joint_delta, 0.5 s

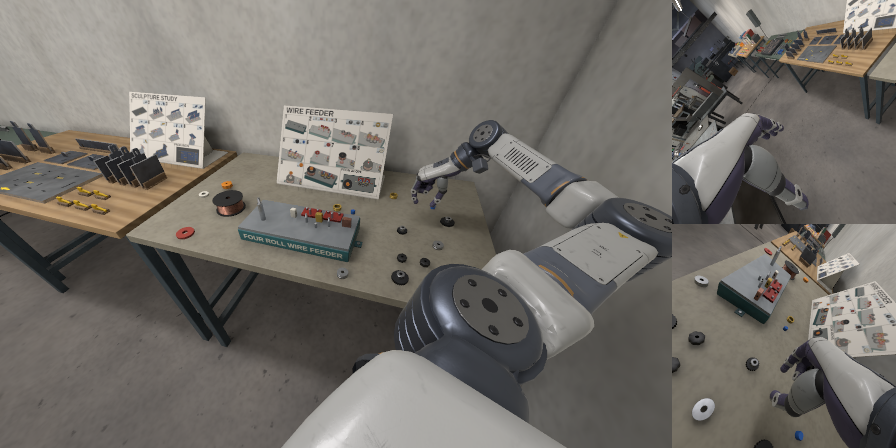R joints 98 122 -90 80 116 -76 -59, 231 -710 101, 1 1 -100, 97 25 1, 18, tips 15 24 124, 16 71 125, 6 43 74, -10 40 66, -22 39 60. L joints 154 39 -110 52 108 -100 11, 514 367 574, 0 0 -100, -100 0 0, 96, tips 15 12 123, 21 -106 124, 4 -106 125, -13 -107 122, -28 -104 102. Torso joints 636. Base. Head -55 40. Camera 99 -69 508, 45 -63 -64, -81 -58 0

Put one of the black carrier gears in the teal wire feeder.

R523482465298513466369500t500500500i500500500m500500500r500500500l500500500 L500500500499500500499500 B500500500 E500500
